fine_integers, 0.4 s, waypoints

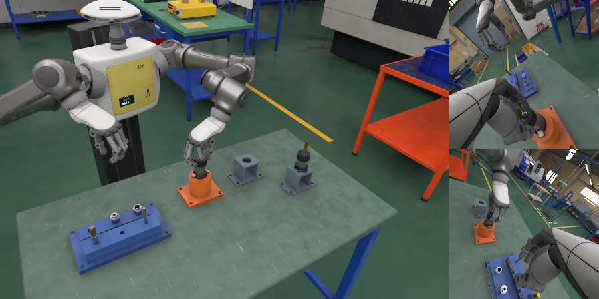R 547 -350 253, 0 0 -100, 92 39 0, 30, tips 15 28 134, 25 74 135, 7 74 135, -11 74 131. L 641 -107 152, 1 0 -100, 17 99 0, 34, tips 14 -24 134, 26 -74 135, 7 -75 135, -11 -45 62. Base. Camera 1235 -666 774, -54 61 -58, 73 68 4
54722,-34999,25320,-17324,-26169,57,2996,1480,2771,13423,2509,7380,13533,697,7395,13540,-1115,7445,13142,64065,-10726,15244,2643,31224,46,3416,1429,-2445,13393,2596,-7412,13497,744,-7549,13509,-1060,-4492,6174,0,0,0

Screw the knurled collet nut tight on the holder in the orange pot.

54779,-35123,25241,-17312,-26160,50,3010,1437,2748,13344,2522,7428,13544,694,7389,13543,-1111,7478,13138,64111,-10942,15208,10535,29620,63,3577,1429,-2342,13392,2594,-7567,13485,738,-7651,13510,-1059,-4492,6274,15,10,1
